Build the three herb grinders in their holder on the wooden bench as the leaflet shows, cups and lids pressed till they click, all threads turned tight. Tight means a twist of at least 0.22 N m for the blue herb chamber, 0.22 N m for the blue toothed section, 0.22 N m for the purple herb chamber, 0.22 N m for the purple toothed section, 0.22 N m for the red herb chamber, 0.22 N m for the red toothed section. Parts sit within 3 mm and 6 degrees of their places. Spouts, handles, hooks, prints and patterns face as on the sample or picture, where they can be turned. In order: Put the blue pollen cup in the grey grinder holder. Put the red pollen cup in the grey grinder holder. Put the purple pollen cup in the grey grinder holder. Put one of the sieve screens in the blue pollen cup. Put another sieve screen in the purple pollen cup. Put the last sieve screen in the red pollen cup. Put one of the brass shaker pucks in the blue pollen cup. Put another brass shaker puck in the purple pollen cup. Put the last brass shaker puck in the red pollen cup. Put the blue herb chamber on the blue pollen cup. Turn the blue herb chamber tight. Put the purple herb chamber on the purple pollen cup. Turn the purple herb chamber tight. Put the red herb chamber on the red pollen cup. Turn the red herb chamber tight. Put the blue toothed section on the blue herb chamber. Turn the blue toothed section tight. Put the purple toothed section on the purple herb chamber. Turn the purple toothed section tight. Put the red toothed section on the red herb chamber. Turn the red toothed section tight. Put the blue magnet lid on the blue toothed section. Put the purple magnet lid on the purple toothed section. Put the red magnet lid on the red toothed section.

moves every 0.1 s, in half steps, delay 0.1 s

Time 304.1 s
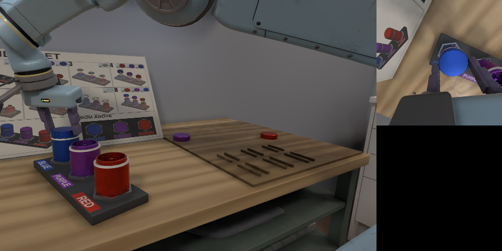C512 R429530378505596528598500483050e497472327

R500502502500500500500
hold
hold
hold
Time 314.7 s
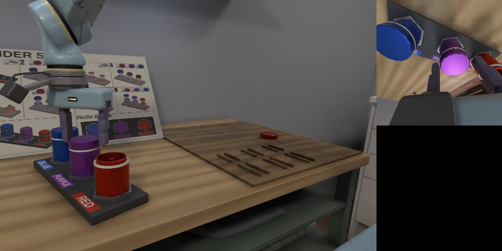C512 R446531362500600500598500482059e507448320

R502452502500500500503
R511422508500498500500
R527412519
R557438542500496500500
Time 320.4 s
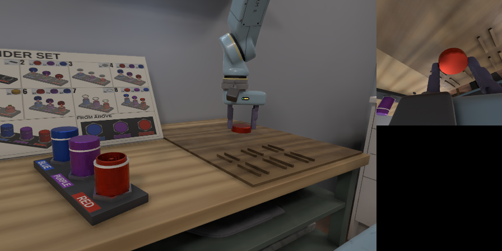C512 R527533411500600500600500500050e540426355

R415480412498506500500
R417480415500508500500
R415480412500508500500
R415480414500506500500
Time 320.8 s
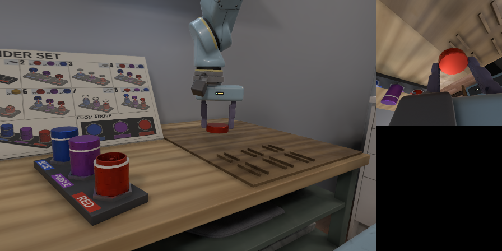C512 R508529391500600500600500495050e534423339

R413480412500506500500
R413480412500506500500
R417480415500506500500
R417480415500506502500e478510437
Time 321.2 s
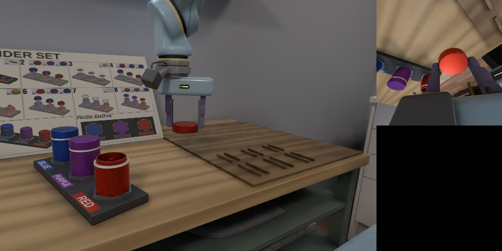C512 R490525372500600500599500489050e529423324

R417482413500506502500
R417486415500506500500
R423494422498506500500
R446508443
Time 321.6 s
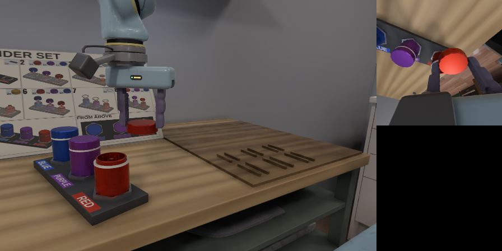C512 R472521353500600500599500484050e524426310

R469522470500502500500
R488518488
hold
hold
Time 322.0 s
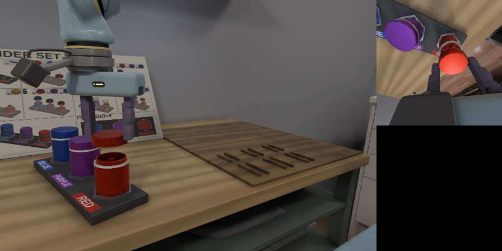C512 R464524344501600500598499482050e520430306

R500500502
R500502502
R502510500
R502520500
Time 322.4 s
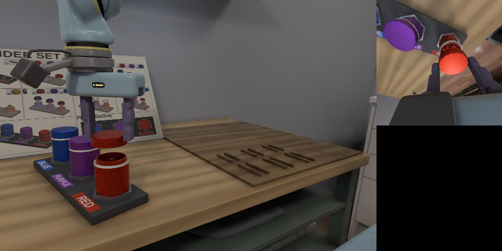C512 R464524345500600500598500482050e520430306

R502522500
R502518500
R500516500
R500514500
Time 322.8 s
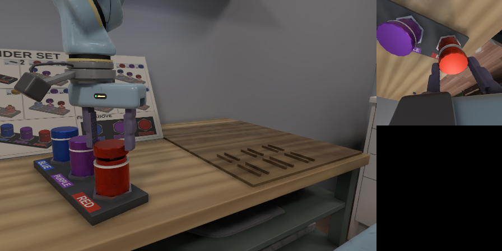C512 R465528345500600500598500482050e518431306

hold
hold
R500500500
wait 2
R500504500
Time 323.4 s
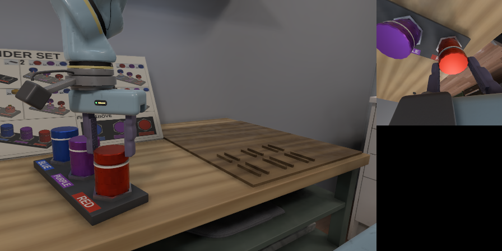C512 R465530345500600500598500482050e518432307

R500510500
R500512500
R502516500
R502518500
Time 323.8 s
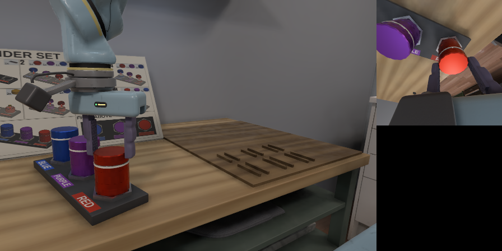C512 R464530345501600500598499483050e517433307

R500500500
hold
hold
hold
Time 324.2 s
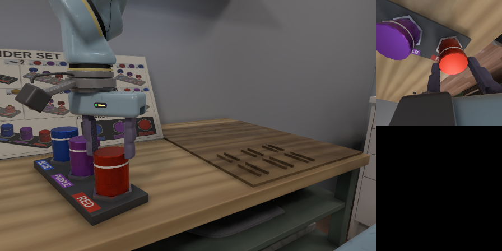C512 R464530345500600500598500483050e517433307

hold
hold
R498500502500500500510
R498500502500500500509
R498502502
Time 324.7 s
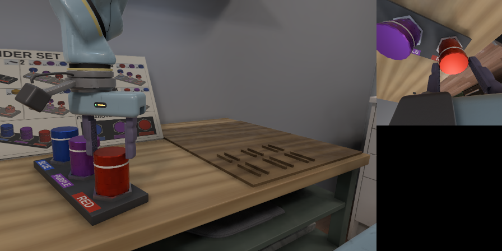C512 R464530345500600500598500483057e517433307

hold
hold
hold
hold
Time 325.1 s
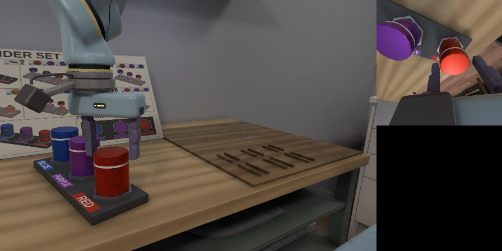C512 R464531345500600500598500483059e517433307

hold
R500482500
R500462498
R503440494
R505428487500500500513
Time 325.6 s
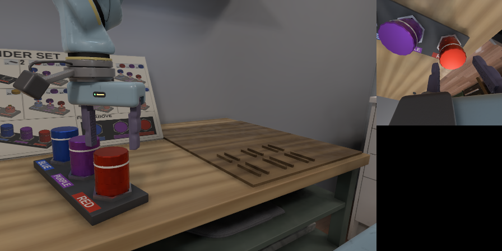C512 R464525345500600500598500482059e519431307

R516434469
R528450452
R528466452
R519480467
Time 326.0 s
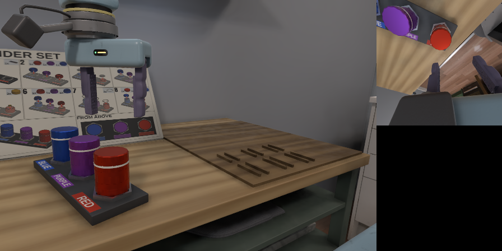C512 R469512337500600500598500482059e527423302

R509494485
R503498494
hold
hold
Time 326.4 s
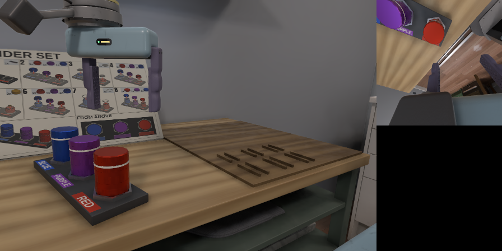C512 R471511334500600500598500482072e531420300

hold
hold
hold
hold
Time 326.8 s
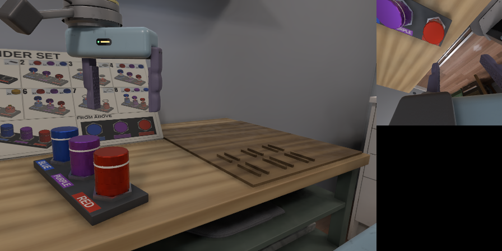C512 R471511334500600500598500482072e531420300

hold
hold
hold
hold
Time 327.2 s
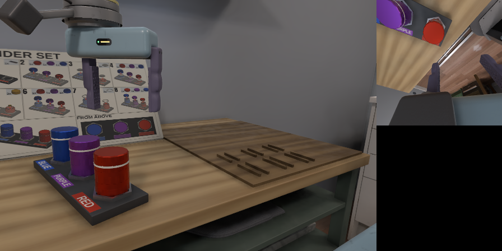C512 R471511334500600500598500482072e531420300

done
